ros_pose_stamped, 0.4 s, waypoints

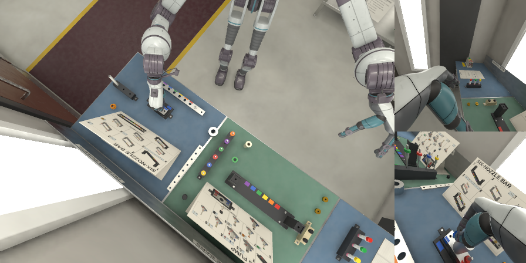R 714 -353 960, -1 0 -100, 100 5 -1, 0, tips 22 47 153, 25 70 155, 9 56 78. L 743 484 1237, 62 -16 -77, -26 -97 0, 119, tips 21 14 152, 30 -130 154, 6 -130 154. Base. Camera 990 -75 2014, -18 -6 -98, -25 97 -1
right_pose: {position: {x: 0.7136, y: -0.3528, z: 0.9598}, orientation: {x: -0.690, y: -0.724, z: 0.002, w: 0.001}}
right_gripper: {position: 0.0000}
right_thumb: {thumb_x: 0.0221, thumb_y: 0.0473, thumb_z: 0.1532}
right_index: {index_x: 0.0246, index_y: 0.0696, index_z: 0.1551}
right_middle: {middle_x: 0.0090, middle_y: 0.0558, middle_z: 0.0784}
left_pose: {position: {x: 0.7432, y: 0.4837, z: 1.2373}, orientation: {x: 0.932, y: -0.125, z: 0.337, w: 0.043}}
left_gripper: {position: 0.1190}
left_thumb: {thumb_x: 0.0213, thumb_y: 0.0136, thumb_z: 0.1515}
left_index: {index_x: 0.0299, index_y: -0.1296, index_z: 0.1536}
left_middle: {middle_x: 0.0058, middle_y: -0.1301, middle_z: 0.1545}
base: {forward: 0.0000, left: 0.0000, turn_left: 0.000}

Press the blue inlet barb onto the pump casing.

right_pose: {position: {x: 0.7152, y: -0.3525, z: 0.9563}, orientation: {x: -0.690, y: -0.724, z: -0.001, w: -0.001}}
right_thumb: {thumb_x: 0.0243, thumb_y: 0.0564, thumb_z: 0.1504}
right_index: {index_x: 0.0264, index_y: 0.0604, index_z: 0.1520}
right_middle: {middle_x: 0.0090, middle_y: 0.0558, middle_z: 0.0783}
left_thumb: {thumb_x: 0.0214, thumb_y: 0.0139, thumb_z: 0.1515}
left_index: {index_x: 0.0299, index_y: -0.1295, index_z: 0.1536}
